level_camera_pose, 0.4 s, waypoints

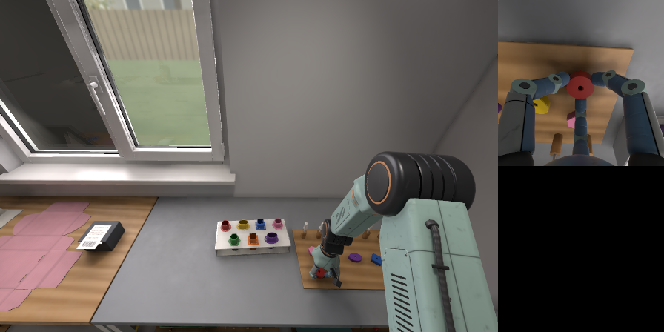R 275 767 360, 0 100 -1, -89 0 46, 35, tips 0 -26 146, 21 12 146, -22 13 146. Base. Camera 799, 0 58 81, 100 0 0
R569692340500600499411500546035t500500500i500500500m500500500 B500500500

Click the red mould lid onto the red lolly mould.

R556680346500600499411500546020t500507498i491495496m509495496
